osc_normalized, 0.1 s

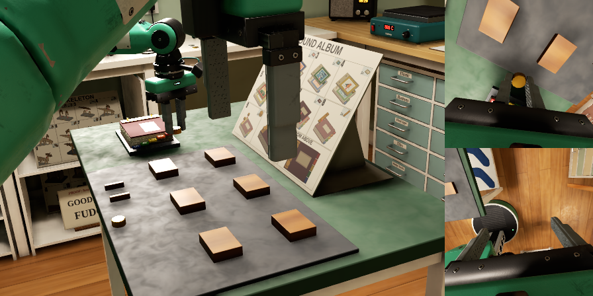R 411 -372 334, 0 0 -100, 0 -100 0, 110. L 568 354 87, 0 0 -100, -95 -30 0, 24. Camera 234 -752 474, 35 86 -36, 92 -40 -6

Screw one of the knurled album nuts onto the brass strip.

[0.000, 0.000, 0.000, 0.000, 0.000, 0.000, -1.00, 0.008, 0.169, 0.001, -0.001, -0.004, 0.150, 1.00]
